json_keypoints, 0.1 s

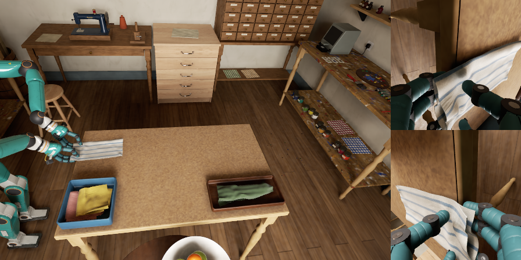R 558 -47 16, 64 14 -75, -76 3 -65, 17, tips 0 -17 144, 12 17 145, -12 17 145. L 557 42 16, 64 -18 -75, 76 0 65, 18, tips 0 17 144, 12 -18 145, -12 -18 146. Base. Camera 1002 -904 1000, 16 71 -69, 99 -15 7
{"right": {"points": [480.5, -63.2, 106.9, 571.9, -47.2, 28.4, 543.3, -46.1, 4.3], "thumb": [0.0, -17.1, 143.7], "index": [11.5, 17.5, 145.3], "middle": [-11.5, 17.4, 145.3]}, "left": {"points": [480.6, 63.1, 105.6, 571.3, 41.7, 27.8, 542.7, 41.7, 3.5], "thumb": [0.0, 16.9, 143.8], "index": [11.5, -17.8, 145.5], "middle": [-11.5, -17.6, 145.6]}, "base": [0.0, 0.0, 0.000]}

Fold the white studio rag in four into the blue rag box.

{"right": {"points": [477.8, -62.2, 108.1, 568.1, -46.1, 28.7, 541.1, -45.1, 6.0], "thumb": [0.0, -16.1, 144.7], "index": [11.5, 15.5, 146.3], "middle": [-11.5, 15.4, 146.3]}, "left": {"points": [478.3, 63.1, 106.2, 567.4, 41.7, 26.9, 540.5, 41.7, 4.4], "thumb": [0.0, 15.9, 145.8], "index": [11.5, -16.3, 146.1], "middle": [-11.5, -14.6, 146.6]}, "base": [0.0, 0.1, 0.000]}
